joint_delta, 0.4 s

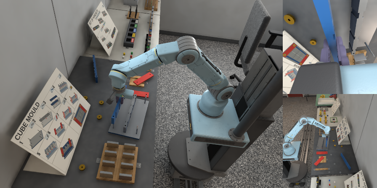R joints -23 42 -17 87 -2 63 82, 619 126 108, 0 1 -100, -99 13 0, 14. Torso joints 473. Base. Camera 511 857 928, -1 -70 -71, -99 -8 10

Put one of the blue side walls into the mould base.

R502503501501504496499486
